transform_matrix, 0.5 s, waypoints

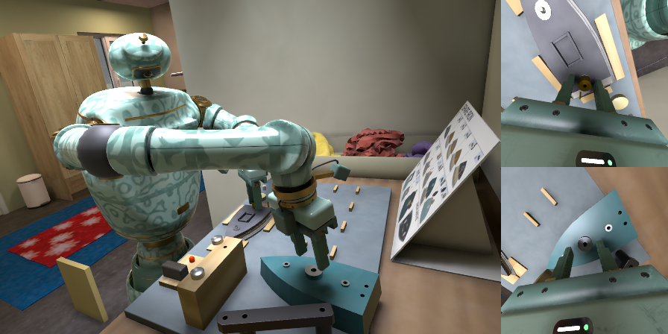R 681 -240 905, 8 15 -99, 87 -50 0, 44. L 438 8 861, 0 0 -100, -75 66 0, 36. Base. Camera 824 -658 1226, -48 82 -31, 88 46 -13
right matrix: 0.494 0.865 0.084 0.681 0.852 -0.501 0.149 -0.240 0.171 -0.002 -0.985 0.905; gripper: 0.044
left matrix: -0.657 -0.754 0.000 0.438 -0.754 0.657 0.000 0.008 0.000 0.000 -1.000 0.861; gripper: 0.036
base: 0.000 0.000 0.000

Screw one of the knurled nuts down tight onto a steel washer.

right matrix: 0.494 0.865 0.083 0.681 0.852 -0.501 0.149 -0.240 0.171 -0.003 -0.985 0.905
left matrix: 0.302 -0.953 0.004 0.438 -0.953 -0.302 0.002 0.009 -0.001 -0.004 -1.000 0.865
